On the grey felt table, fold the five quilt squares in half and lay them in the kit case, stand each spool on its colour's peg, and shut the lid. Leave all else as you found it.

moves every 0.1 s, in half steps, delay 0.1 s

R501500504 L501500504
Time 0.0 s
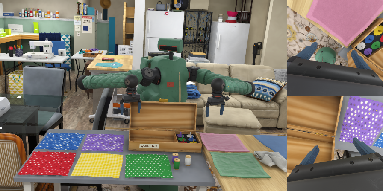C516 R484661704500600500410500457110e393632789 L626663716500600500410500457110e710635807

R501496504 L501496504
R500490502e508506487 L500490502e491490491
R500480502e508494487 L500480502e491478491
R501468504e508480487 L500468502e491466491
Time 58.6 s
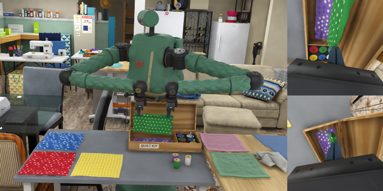C516 R498659691499593536498464593002e380607716 L545659692499593536498464593001e670592682

R503522548504500499500 L503522548504500499500
R502532538502500500500 L502532538
R498538529 L500538528
R497540523 L500540524
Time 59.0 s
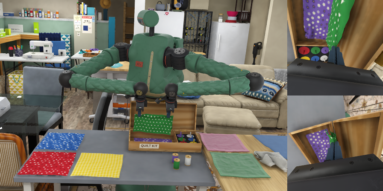C516 R499665699499593538498462593002e379612718 L546665700499593537498463593001e670594683

R499536520 L499536520
R498530516 L498528516
R498520512 L500518510
L499510506
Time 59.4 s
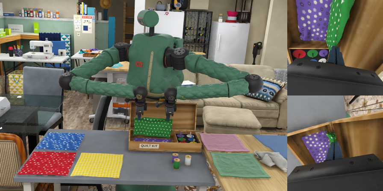C516 R498670702499593538498462593002e379615719 L546670703499593537498463593001e669597682

hold
hold
hold
hold
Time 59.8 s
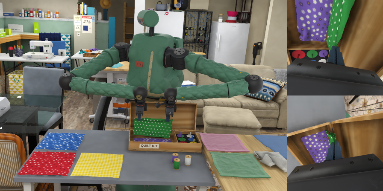C516 R498671702499593538498462593002e379615719 L546671703499593537498463593001e669597682

hold
hold
hold
hold
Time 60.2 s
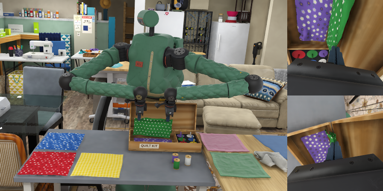C516 R498671702499593538498462593002e379615719 L546671703499593537498463593001e669597682

R500504500 L500504500
R499508496 L500508498
R498514490 L499512492
R498518486 L500516486
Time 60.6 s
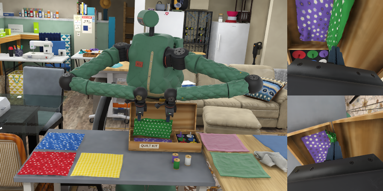C516 R498672701499593538498462593002e379616719 L546672702499593537498463593001e669597682

R500520484 L500520484
R500520484 L500520484
R500522484 L500520484
R500522484 L499520482
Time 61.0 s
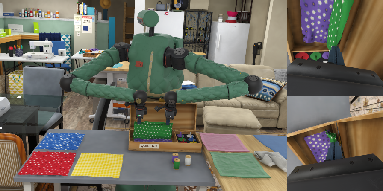C516 R498676697499593538498462593002e381617719 L546676698499593537498463593001e668598682

R499520482 L499522482e493498491
R499520482498500500500 L499522482
R499520480 L501520482498500500500
R499520482496500501500 L501520482496500499500
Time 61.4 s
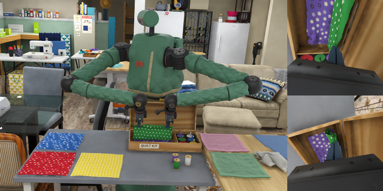C516 R498680692499593537498463593002e382619718 L546680694499593537498463593001e668599681

R499520482 L501520482
R499522482496500499500 L499520482496500501500
R499522480496500499500 L499522482496500501500
R499522482 L499522482
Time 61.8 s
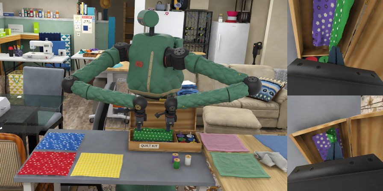C516 R499685688500594535498465594002e383620718 L546684689499594535498465594001e667600680

R499520482496500501500 L501522482496500499500
R499522482496500501500 L501520482
R499522482494500501500 L499522482496500499500
R499524482 L499524482494500499500
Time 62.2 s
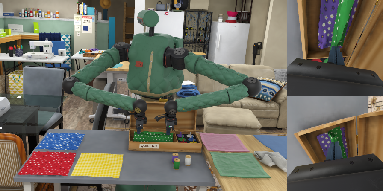C516 R499689684499595532498468595002e385621717 L546689685500595532498468595001e666601680

R500522484496498499500 L500522484
R500522484494498499500 L500522486496500501500
R500524484494500501500 L500524484494500501500
R500524484494500501500 L500524484494500501500
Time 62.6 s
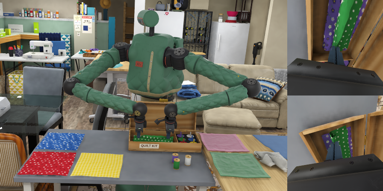C516 R499694680499596529498471596002e386623717 L546694681500596529498471596001e665603679

R500524484492500499500 L502524484492500499500
R500524484492500499500 L502524484492500499500
R500524486492500499500 L500522486492500499500
R500522488492500499500 L500522486492500499500
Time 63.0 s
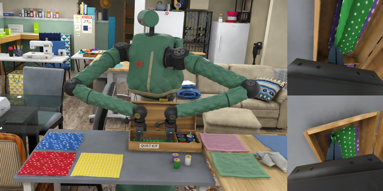C516 R499698676499597524497476597002e387624717 L546698677500597524498476597001e664604679

R498518490 L500518490
R499512494496500501500 L499512496496500501500
hold
hold
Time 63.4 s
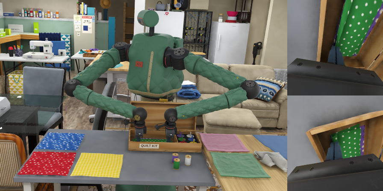C516 R499701674499598521497479598002e388625717 L546701675499598521498479598001e664605679

hold
R498500498494502499500 L499500496494500499500
R499498492488502500500 L498498490488500498500
R498496490484500500500 L498498490484500498500
R499496492484500500500 L499498492486500500500
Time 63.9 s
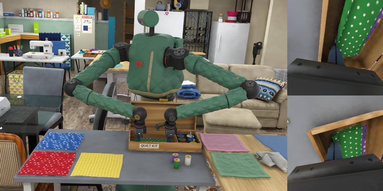C516 R499701673500599516498484599002e387624717 L546701674500599516498484599001e664605679

L499500494490500500500
R500500500496500499500
hold
hold
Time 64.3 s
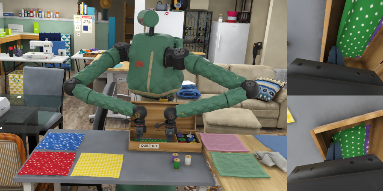C516 R499700672500600510498490599002e386624718 L546700672500599510498490599001e664605679

hold
hold
L501500504
L501502504
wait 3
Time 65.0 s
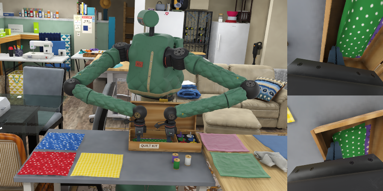C516 R499700672500599510498490599002e386624718 L546701673500599510498490599001e664605679

R498500502500500500518 L500500502500500500518
hold
hold
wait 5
R498496502 L499496504
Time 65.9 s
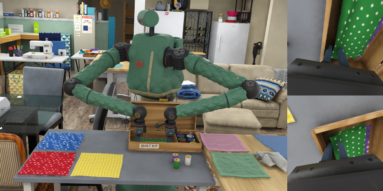C516 R499700672500599510498490599020e386624718 L546701673500599510498490599019e664605679

R498490502 L499488504
R500480502 L498478502
R501470504 L498468502
R499460504 L498460502
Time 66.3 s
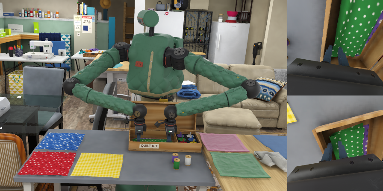C516 R499696672500599510498490599020e385622717 L546696673500599510498490599019e665603679

R494454503 L496454503
R494450503 L493450505498500500500e501478496
R492446503498500500500 L490444503
R490442503496500501500 L492442503496500501500
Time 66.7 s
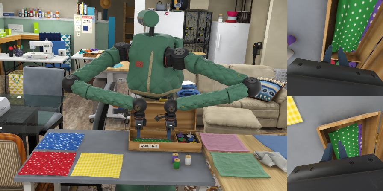C516 R498686672500600509498491600020e383616717 L545686673500600509498491600019e666599679

R489442506496500501500 L491442505496500501500
R491456505496500501500 L493454505
R494472503 L495472505498500498500
R498486500 L496488503
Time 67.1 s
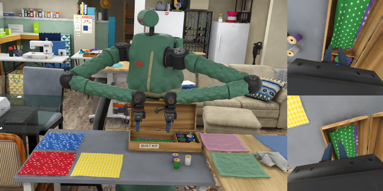C516 R496676672500600507498493600020e381611717 L544676673500600507498493600019e667597680

hold
hold
R499502504 L500500502
hold
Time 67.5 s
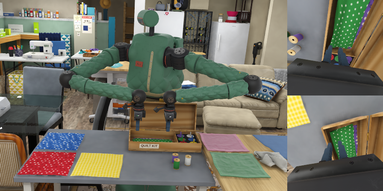C516 R496676672500600507498493600020e381610716 L544676673500600507498493600019e666597679

hold
hold
hold
R499500504
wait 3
R489504494500500500530 L489502494500500500530
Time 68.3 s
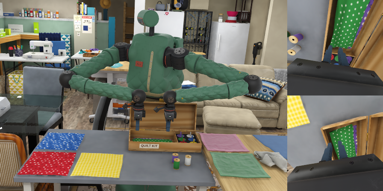C516 R496676672500600507498493600020e380610717 L544675673500600507498493600019e666597679

R475506484 L475506484
R453508469498500498500 L453510469498500500500
R434512455 L434512455
R423514449498500500500 L423512447498500500500e428526440
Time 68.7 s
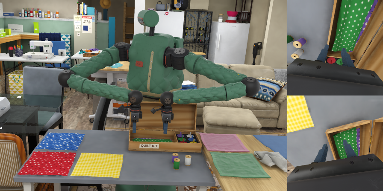C516 R488677666500600506498494600050e376610720 L535677667500600506498494600049e658601672

R423514445498500500500 L422512443498500500500
R421512443496500501500 L422512443496500501500
R423512445 L422512443
R423512445 L421512445496500501500
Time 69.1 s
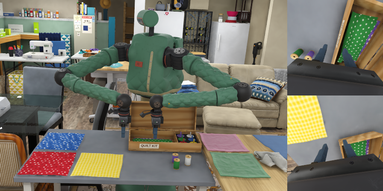C516 R471680654500600505498495600050e370608724 L519680654500600505498495600049e643607661

R423512445496500501500 L423514445
R421512445 L422514443e416518456
R419512444 L420514441496500501500e412514457
R423514445498500498500 L421512443
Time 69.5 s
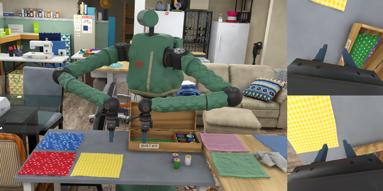C516 R455683642500600504498496600050e366607728 L503682642500600504498496600049e627611653

R421514443496500499500 L420514441
R421512445 L421512443496500501500
R422512443496500501500 L421514443
R422514443 L421514443
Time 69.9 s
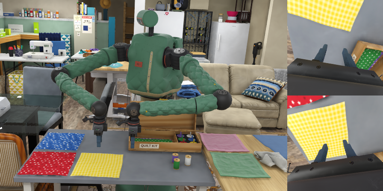C516 R439685630501600502498498600050e364607729 L486685630500600502498498600049e610615647

R423516445 L422514443496500501500e405508474
R430520452496500501500 L432518450
R444526462 L443524460
R460536476 L462538474498500500500
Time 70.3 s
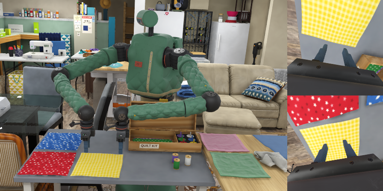C516 R424690619501600500498500600050e365608729 L472689619500600501498499600049e595617643

R475544484 L475546484
R489554494 L489552494
R496554499 L496552499
R500542502 L498542502
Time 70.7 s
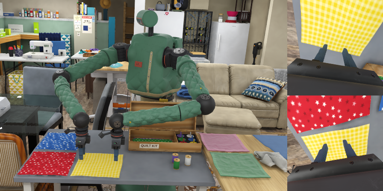C516 R421700617500600500498500600050e368613728 L469699616500600500498500600049e590622644

R501526504 L498528502
R501514504 L500512502
hold
hold
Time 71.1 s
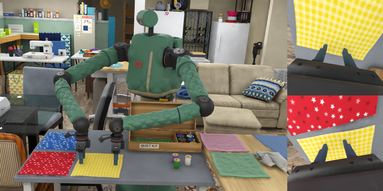C516 R421703617500600500498500600050e369615728 L468703616500600500498500600049e590623644

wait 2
L498502502
hold
R500500500
L498500502
